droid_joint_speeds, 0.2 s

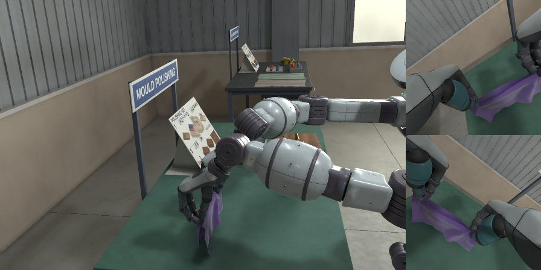R joints 132 -13 -84 53 58 -82 66, 874 344 132, 0 -1 -100, 100 2 0, 0, tips 24 60 151, 30 79 154, 6 68 153. L joints 128 62 -80 76 78 -66 17, 899 528 132, 1 0 -100, -100 -3 -1, 0, tips 21 -48 155, 25 -65 155, 6 -60 153. Torso joints 290. Base. Camera 627 1549 733, 22 -92 -31, -98 -21 -6

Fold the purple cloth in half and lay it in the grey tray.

[0.17, 0.29, -0.18, 0.37, 0.27, 0.03, 0.09, 1.00, 0.000, 0.000, 0.000, 0.000, 0.000, 0.000, 0.000, 0.000, 0.000, 0.08, -0.04, 0.00, 0.18, -0.07, -0.13, 0.23, 1.00, 0.000, 0.000, 0.000, 0.000, 0.000, 0.000, 0.000, 0.000, 0.000, 0.006, 0.000, 0.000, 0.00]
